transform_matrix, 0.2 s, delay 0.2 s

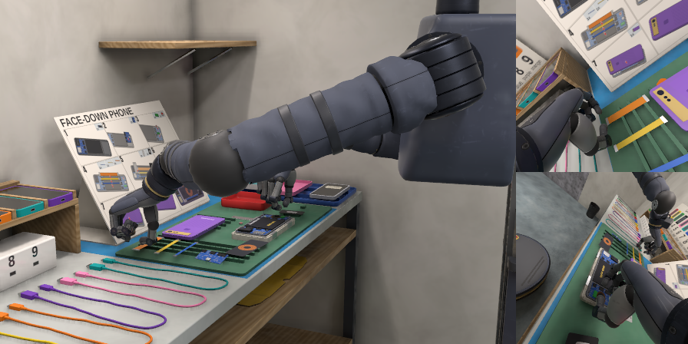R 414 -250 890, 0 2 -100, 22 98 2, 10, tips 18 30 106, 18 65 108, 6 44 74, -10 41 66, -21 39 60. L 646 40 873, 7 -1 -100, -99 13 -7, 11, tips 17 -28 106, 17 -65 108, 6 -44 74, -10 -40 66, -21 -39 59. Base. Camera 55 1215 1291, 27 -94 -20, -96 -27 0
right matrix: -0.976 0.216 0.003 0.414 0.216 0.976 0.020 -0.250 0.001 0.020 -1.000 0.890; gripper: 0.010; thumb: 0.018 0.030 0.106; index: 0.018 0.065 0.108; middle: 0.006 0.044 0.074; ring: -0.010 0.041 0.066; little: -0.021 0.039 0.060
left matrix: -0.133 -0.989 0.068 0.646 -0.991 0.132 -0.008 0.040 -0.001 -0.068 -0.998 0.873; gripper: 0.011; thumb: 0.017 -0.028 0.106; index: 0.017 -0.065 0.108; middle: 0.006 -0.044 0.074; ring: -0.010 -0.040 0.066; little: -0.021 -0.039 0.059
base: 0.000 0.000 0.000

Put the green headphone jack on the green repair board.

right matrix: -0.977 0.215 0.004 0.414 0.215 0.976 0.020 -0.250 0.001 0.021 -1.000 0.887; thumb: 0.018 0.029 0.107; little: -0.022 0.039 0.059
